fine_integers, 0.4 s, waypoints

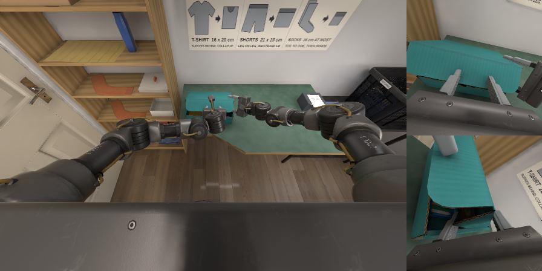R 729 -160 125, 64 69 -34, 48 -2 88, 65. L 644 -56 166, 87 -3 -50, -4 -100 -1, 59. Base. Head 0 57. Camera 119 0 711, 54 0 -84, 0 -100 0
72930,-16015,12491,12825,20342,16600,6518,64428,-5562,16626,27106,-552,15639,5934,0,0,0,1,10017

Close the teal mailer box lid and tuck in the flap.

72952,-16001,12477,12926,20389,16569,6313,65528,-5595,14889,27137,-568,15612,5949,3,0,-1,5,10014
